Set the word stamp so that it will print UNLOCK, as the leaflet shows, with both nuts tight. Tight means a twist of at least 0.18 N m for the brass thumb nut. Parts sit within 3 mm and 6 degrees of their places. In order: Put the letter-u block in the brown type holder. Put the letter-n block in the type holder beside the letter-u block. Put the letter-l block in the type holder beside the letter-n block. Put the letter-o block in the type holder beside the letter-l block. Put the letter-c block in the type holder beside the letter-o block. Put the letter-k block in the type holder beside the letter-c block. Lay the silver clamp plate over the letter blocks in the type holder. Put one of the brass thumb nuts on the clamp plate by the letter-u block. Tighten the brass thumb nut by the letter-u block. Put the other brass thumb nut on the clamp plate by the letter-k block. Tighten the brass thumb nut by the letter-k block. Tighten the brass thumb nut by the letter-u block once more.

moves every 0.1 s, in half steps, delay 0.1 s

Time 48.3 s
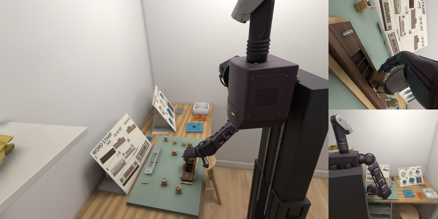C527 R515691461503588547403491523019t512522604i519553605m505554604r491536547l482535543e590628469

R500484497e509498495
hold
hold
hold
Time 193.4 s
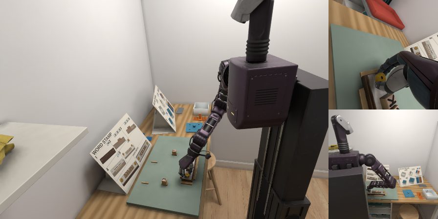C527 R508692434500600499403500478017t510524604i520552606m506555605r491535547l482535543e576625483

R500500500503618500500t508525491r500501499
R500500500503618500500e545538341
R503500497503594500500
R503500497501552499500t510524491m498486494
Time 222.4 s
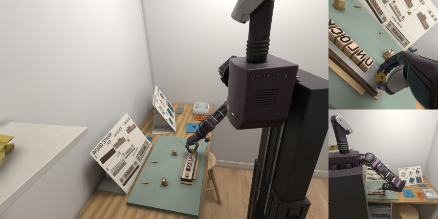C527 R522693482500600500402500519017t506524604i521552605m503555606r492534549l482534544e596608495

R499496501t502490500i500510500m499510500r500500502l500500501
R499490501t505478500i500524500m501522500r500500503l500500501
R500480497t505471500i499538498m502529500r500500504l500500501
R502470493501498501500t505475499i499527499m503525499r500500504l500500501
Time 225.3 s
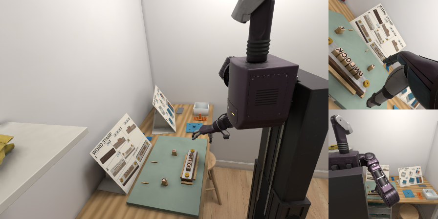C527 R535665470475594524406471516081t512490603i520589604m505590605r492534556l482533550e626599467

hold
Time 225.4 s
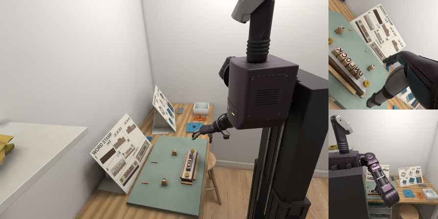C527 R535665470475594524406471516081t512490603i520589604m505590605r492534556l482533550e626599467

hold
hold
hold
hold
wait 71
done
